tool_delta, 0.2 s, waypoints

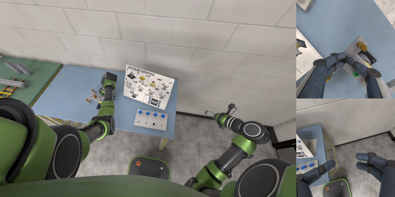R 397 637 277, 23 80 56, 93 -1 -37, 44, tips 0 -31 129, 12 30 131, -12 30 131. L -308 842 507, 4 100 2, -88 5 -47, 3, tips 0 11 145, 12 -8 146, -12 -11 146. Base. Camera 969, 0 85 52, 100 0 0

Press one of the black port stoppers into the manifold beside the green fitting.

R500500500501501499499t500500500i500500500m500500500 L499499509500500501497t500486493i500512495m500513494 B500500500
